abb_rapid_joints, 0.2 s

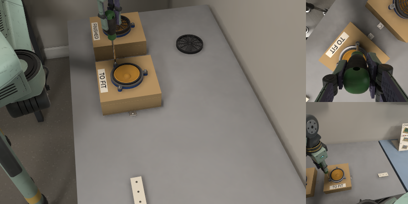R joints -75 115 50 113 48 111 -161, 541 38 267, 0 0 -100, 97 25 0, 31. Torso joints 619. Base. Camera 124 -688 873, 40 50 -77, 78 -63 0
MoveAbsJ [-74.6,115.5,50.4,113.4,48.1,110.8,-160.5], vmax, fine, tool0;
g_MoveTo 31.3;
Set_torso [618.7];
Set_base [0.0,0.0,0.0];

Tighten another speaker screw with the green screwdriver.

MoveAbsJ [-74.8,115.1,50.6,114.0,48.4,110.6,-160.4], vmax, fine, tool0;
g_MoveTo 18.2;
Set_base [0.0,0.1,0.0];
